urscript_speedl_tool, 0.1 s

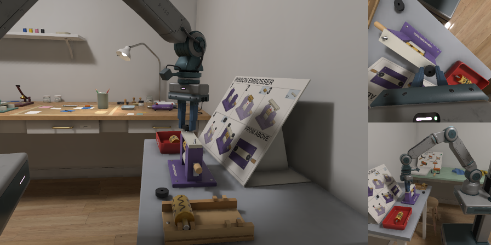R 13 150 708, -1 100 0, -78 0 63, 28. Camera 274, 1 20 98, 100 -3 0

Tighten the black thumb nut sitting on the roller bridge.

speedl(in_tool([0.000, -0.004, 0.001, -0.02, -0.01, 2.11]), a=5)
rq_move(222)
